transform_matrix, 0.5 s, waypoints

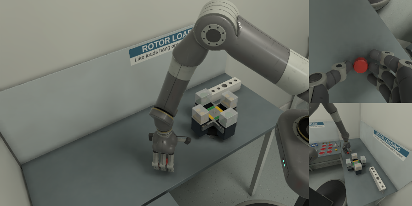R 543 -86 38, 0 0 -100, 7 100 0, 35, tips 0 -30 176, 30 28 178, 0 28 178, -30 27 178. Base. Camera 412 621 980, 17 -74 -65, -98 -17 -6
matrix: -0.998 0.066 -0.001 0.543 0.066 0.998 0.002 -0.086 0.001 0.002 -1.000 0.038; gripper: 0.035; thumb: 0.000 -0.030 0.176; index: 0.030 0.028 0.178; middle: 0.000 0.028 0.178; ring: -0.030 0.027 0.178
base: 0.000 0.000 0.000

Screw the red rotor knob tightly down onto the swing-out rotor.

matrix: -0.998 0.065 0.001 0.543 0.065 0.998 0.002 -0.085 -0.001 0.002 -1.000 0.035; gripper: 0.031; thumb: 0.000 -0.028 0.176; index: 0.030 0.019 0.178; middle: 0.000 0.027 0.178; ring: -0.030 0.018 0.178
